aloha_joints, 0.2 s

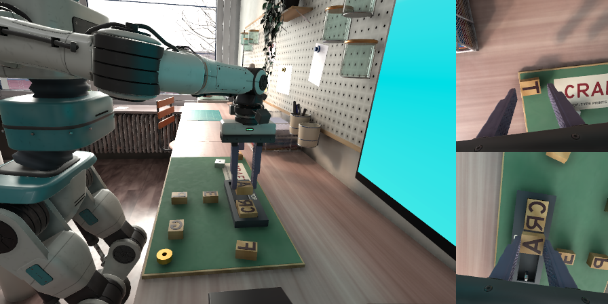R joints 81 24 -89 76 -97 85 -43, 535 -122 815, 0 0 -100, -100 -9 0, 41. L joints 87 38 -100 74 -89 78 -136, 555 257 807, 0 0 -100, 13 -99 0, 58. Torso joints 319. Base. Camera 458 -713 1104, 5 94 -32, 100 -4 4
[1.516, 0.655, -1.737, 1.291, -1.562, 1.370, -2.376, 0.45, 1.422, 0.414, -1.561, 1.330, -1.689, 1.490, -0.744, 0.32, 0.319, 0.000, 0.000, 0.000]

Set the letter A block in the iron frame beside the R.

[1.515, 0.655, -1.737, 1.290, -1.562, 1.370, -2.376, 0.45, 1.416, 0.413, -1.564, 1.328, -1.693, 1.483, -0.741, 0.27, 0.319, 0.000, 0.000, 0.000]
